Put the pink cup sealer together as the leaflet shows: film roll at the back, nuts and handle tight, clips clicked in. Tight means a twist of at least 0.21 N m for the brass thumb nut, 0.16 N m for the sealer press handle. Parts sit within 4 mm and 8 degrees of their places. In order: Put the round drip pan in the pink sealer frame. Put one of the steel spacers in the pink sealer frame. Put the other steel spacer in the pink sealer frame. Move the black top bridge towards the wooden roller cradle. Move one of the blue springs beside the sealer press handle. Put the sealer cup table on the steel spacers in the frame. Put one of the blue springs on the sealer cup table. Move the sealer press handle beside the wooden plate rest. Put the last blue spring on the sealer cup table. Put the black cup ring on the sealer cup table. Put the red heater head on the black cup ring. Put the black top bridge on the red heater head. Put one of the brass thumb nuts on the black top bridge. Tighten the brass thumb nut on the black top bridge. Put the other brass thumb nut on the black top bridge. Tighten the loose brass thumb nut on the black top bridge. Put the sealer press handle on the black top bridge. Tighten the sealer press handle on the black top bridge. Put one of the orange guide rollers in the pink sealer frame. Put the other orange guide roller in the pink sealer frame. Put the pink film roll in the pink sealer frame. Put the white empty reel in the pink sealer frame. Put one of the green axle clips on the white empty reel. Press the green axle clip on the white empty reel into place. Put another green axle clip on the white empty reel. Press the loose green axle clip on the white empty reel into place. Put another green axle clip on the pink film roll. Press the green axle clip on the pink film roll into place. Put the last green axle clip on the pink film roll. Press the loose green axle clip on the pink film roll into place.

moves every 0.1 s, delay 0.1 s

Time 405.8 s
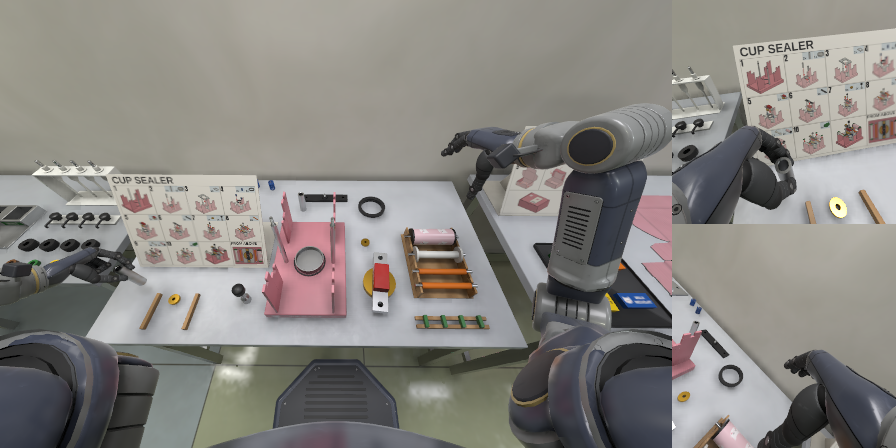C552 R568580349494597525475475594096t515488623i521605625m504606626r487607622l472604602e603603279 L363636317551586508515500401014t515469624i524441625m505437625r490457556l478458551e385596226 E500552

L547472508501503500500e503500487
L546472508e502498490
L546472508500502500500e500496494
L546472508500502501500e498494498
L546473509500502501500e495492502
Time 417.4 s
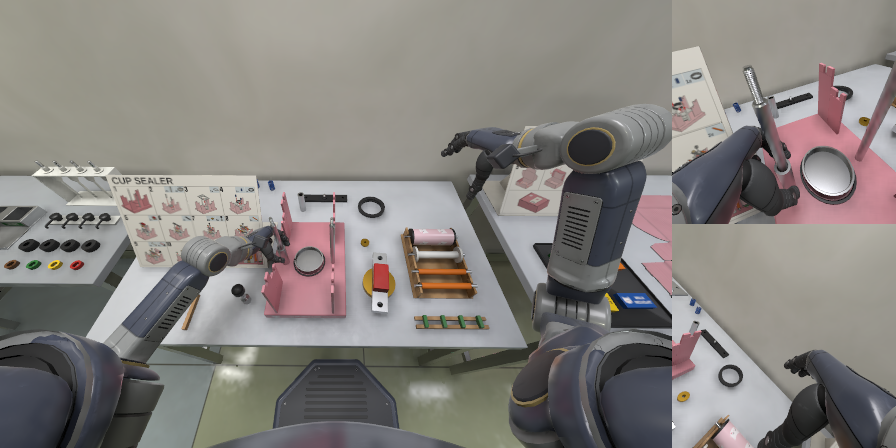C552 R568580349494597525475475594096t515488623i521605625m504606626r487607622l472604602e602603279 L460645336544590502500502400038t515480624i523427626m506427625r490459566l479461559e398615243 E500552

hold
L499497499
L492484499501501501500
L485469500502501502500
L481458503504502505500
L480453506505504507500
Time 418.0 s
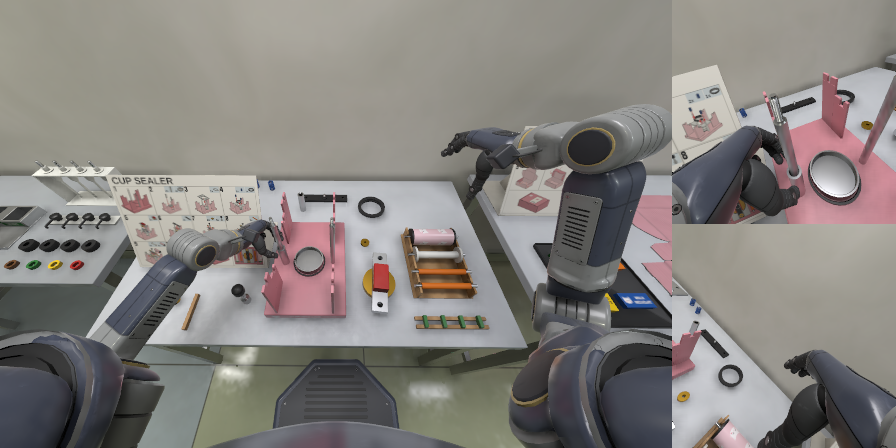C552 R568580349494597525475475593096t515488623i521605625m504606626r487607622l472604602e602603279 L455633337540592504498505400038t515480624i523427626m506427625r490459566l479461559e393610245 E500552

L481451508506505509500
L482450509507504510500
L482450509508504510500e480466518
L481450509508505510500e482464516
L481451509507505510500e485465514
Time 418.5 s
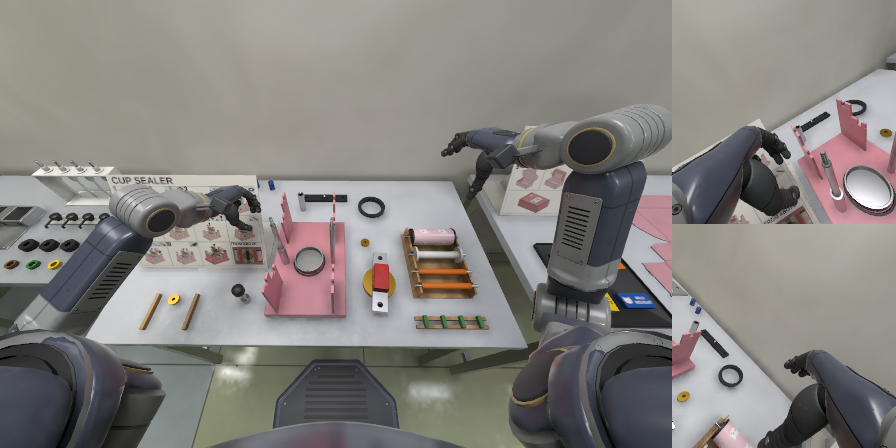C552 R568580349494597525475475593096t515488623i521605625m504606626r487607622l472604602e602603279 L443606343523596513487517402038t515480624i523427626m506427625r490459566l479461559e382592254 E500552

L482452508507504510500e488465513
L482453508507504509500e490468510
L484457507506504508500e492472507
L488466505505503507500
L491477504504502505500
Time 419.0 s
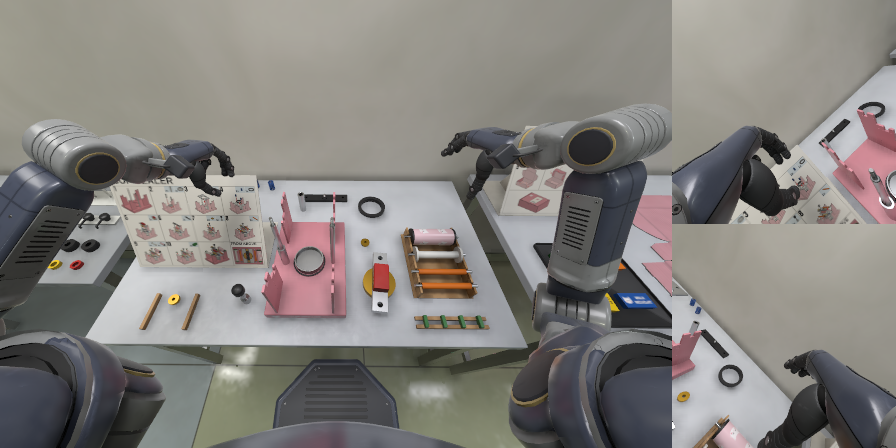C552 R568580349494597525475475593096t515488623i521605625m504606626r487607622l472604602e602603279 L434583347508597523476525406038t515480624i523427626m506427625r490459566l479461559e377576259 E500552

L495488502
hold
hold
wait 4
Ri501501500r500492501l500499501
Ri502501500m501500500r500461496l502480507
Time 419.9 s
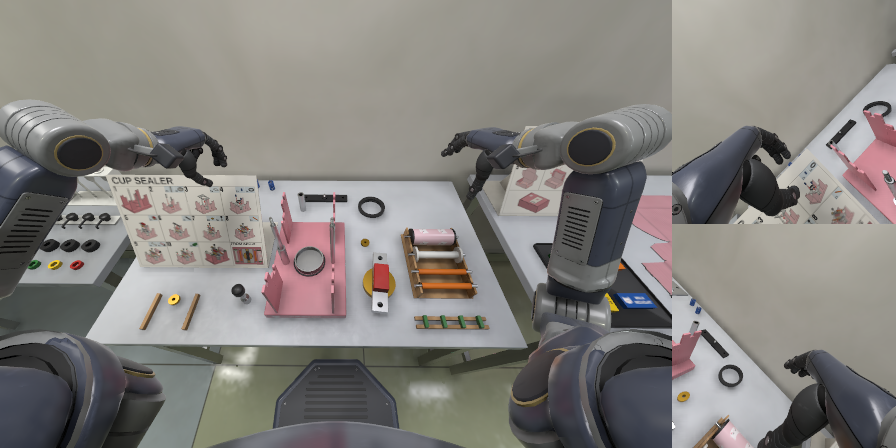C552 R568580349494597525475475593096t515488623i521605625m504606626r487607622l472604602e602603279 L433580348507597525475526407038t515480624i523427626m506427625r490459566l479461559e376575259 E500552

Ri503501500m502500500r502437470l506449499
Rr503447450l507438471
Rr502475451l504459453
Rl501486462
Rl500500483
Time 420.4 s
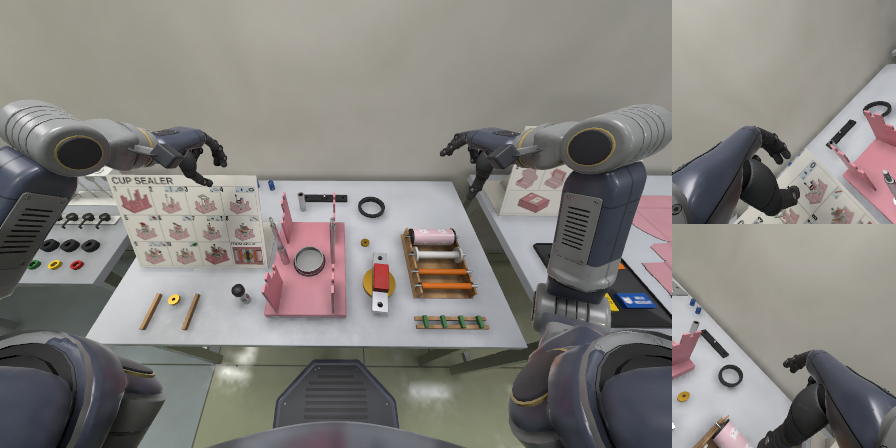C552 R568580349494597525475475594096t515488623i524606624m506606626r490540571l478538570e602603279 L433580348507597525475526407038t515480624i523427626m506427625r490459566l479461559e376575259 E500552

Rl501500498
R498500500500499501500t500510502i500496501m501496500r500500499l501501497
R487501507497498503500t500518502i500488501m501488500
R475503516494496506500i500486501e494491517
R464504523492494508500t500512500i500489500m500489500
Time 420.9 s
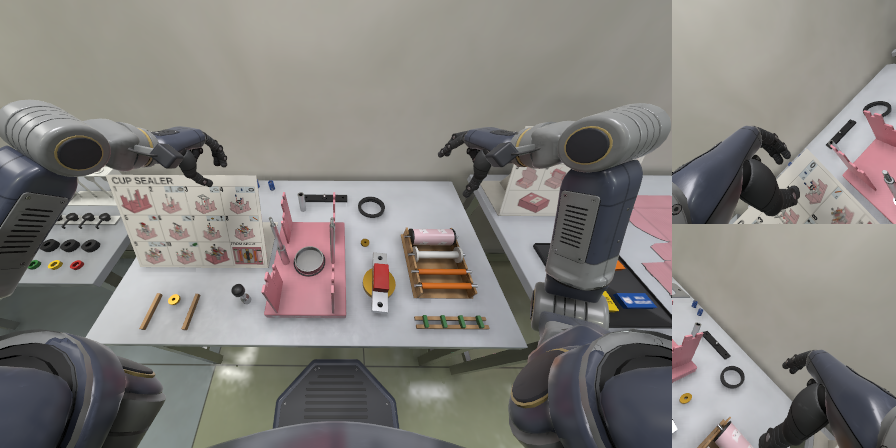C552 R564581351490597521474477594082t515500625i524597626m507598626r490540566l479539560e601601283 L433580348507597525475526407038t515480624i523427626m506427625r490459566l479461559e376575260 E500552

R459504526491493509500t500511500i500489500m500488500
R457505526491493509500t500507500i500489500m500488500
R457505526491493510500t500503500i500501500m500497500
R457504526491493510500t500509499i500499500m500499499r500500499l500500499
R457504527491493509500t500501500i500496500m500496500r501500500
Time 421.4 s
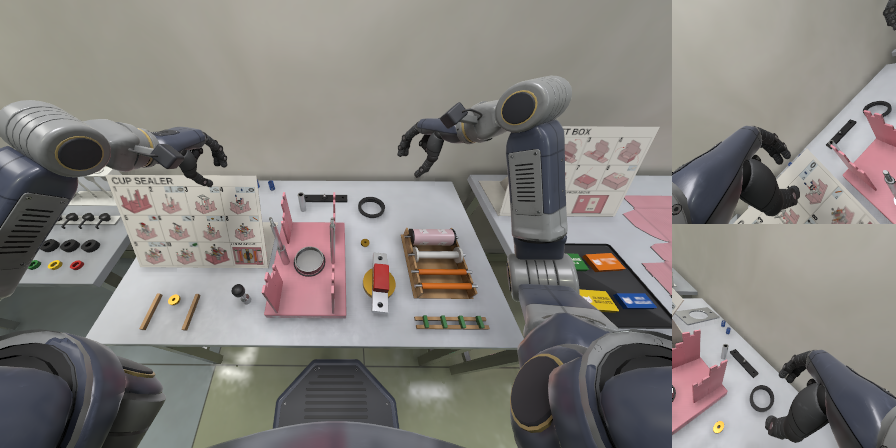C552 R540584365472596501464489593058t515512625i524585626m507585626r490540566l479539560e590595298 L433580348507597525475526407038t515480624i523427626m506427625r490459566l479461559e377575259 E500552

R457505527491493509500t500501500i500496500
R458505527491494510500i500496500r500500501l501500500
R460504525492494510500t500508499i500497499m500497499r500500499e473485520
R464504522493494508500t500499500i500498500m500499500r499500500e475483518
R472503517495496506500t500498500
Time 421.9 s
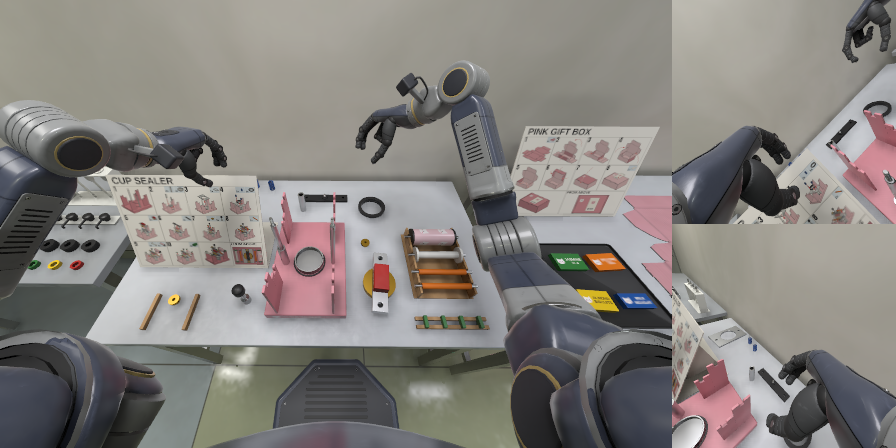C552 R517586378458588479453498588046t515518624i524579625m507579625r490540566l479539559e575586309 L433580348507597525475526407038t515480624i523427626m506427625r490459566l479461559e377575259 E500552

R481502512497497505500
R491500506499499503500
hold
hold
hold
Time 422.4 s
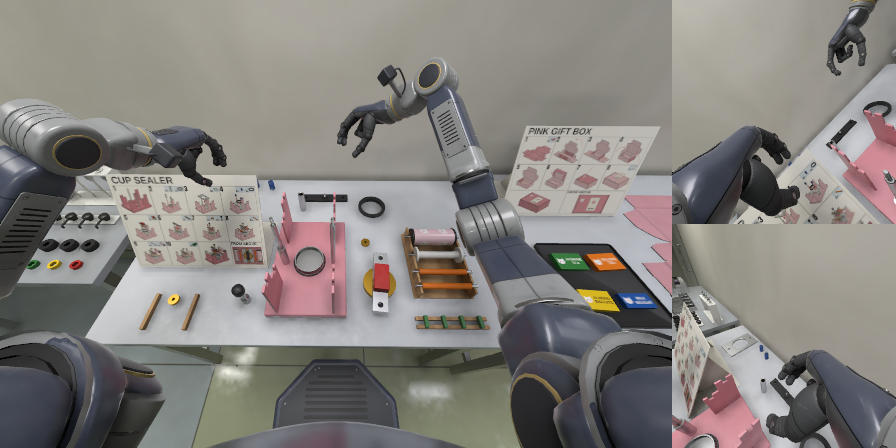C552 R509587383454585474450500587050t515514624i524579626m507579625r490540566l479539559e571584312 L433580348507597525475526407038t515480624i523427626m506427625r490459566l479461559e377574259 E500552

R501500499500500500500 B500501500
B503508500
B508520500
B512533499
B516544499
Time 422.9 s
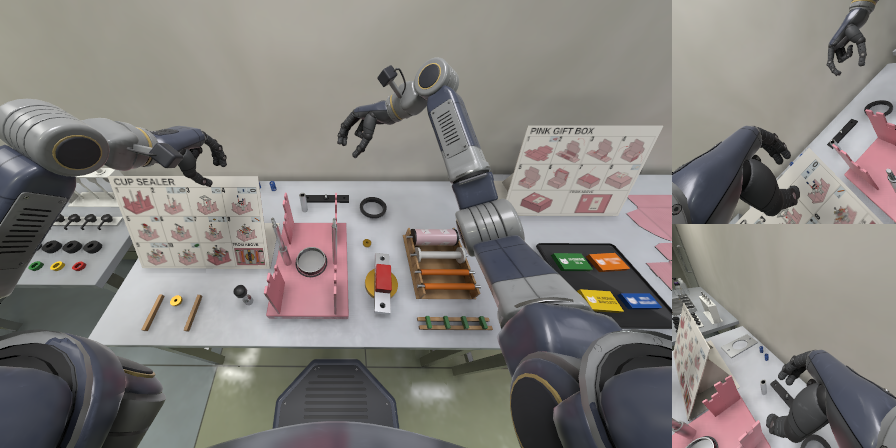C552 R508587383453584474450499587050t515514624i524579626m507579625r490540566l479539559e566584313 L432579348506597525475526407038t515480624i523427626m506427625r490459566l479461559e372574261 E500552

B519551499
B520554499
B519552499
B517546500
B513536500
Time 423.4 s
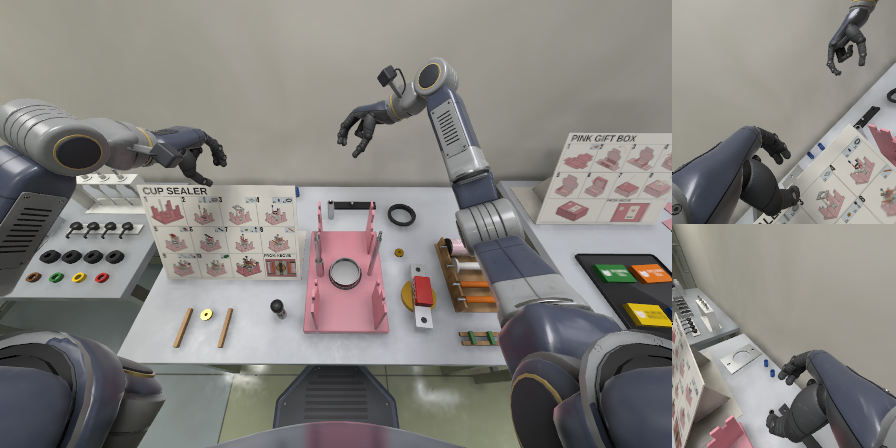C552 R509587383454585474450500587050t515514624i524579626m507579625r490540566l479539559e569584312 L433580348507597525475526407038t515480624i523427626m506427625r490459566l479461559e375574259 E500552

B509523500
hold
hold
hold
hold
